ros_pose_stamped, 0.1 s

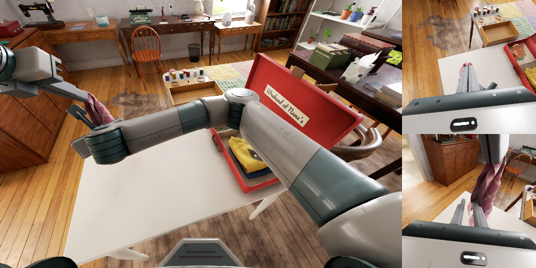R 487 356 205, 61 62 -50, 72 -70 0, 24. L 494 339 342, 61 -5 -79, 12 -98 15, 1. Base. Head 0 48. Camera 133 3 586, 67 0 -75, 0 -100 0
right_pose: {position: {x: 0.4866, y: 0.3561, z: 0.2049}, orientation: {x: -0.797, y: -0.337, z: -0.461, w: 0.193}}
right_gripper: {position: 0.0236}
left_pose: {position: {x: 0.4935, y: 0.3386, z: 0.3417}, orientation: {x: 0.943, y: 0.081, z: 0.319, w: 0.052}}
left_gripper: {position: 0.0013}
base: {forward: 0.0000, left: 0.0000, turn_left: 0.000}
head: {pan: -0.001, tilt: 0.838}

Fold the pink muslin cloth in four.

right_pose: {position: {x: 0.4857, y: 0.3576, z: 0.2032}, orientation: {x: -0.797, y: -0.337, z: -0.461, w: 0.193}}
left_pose: {position: {x: 0.4935, y: 0.3387, z: 0.3417}, orientation: {x: 0.943, y: 0.081, z: 0.318, w: 0.052}}
left_gripper: {position: 0.0000}
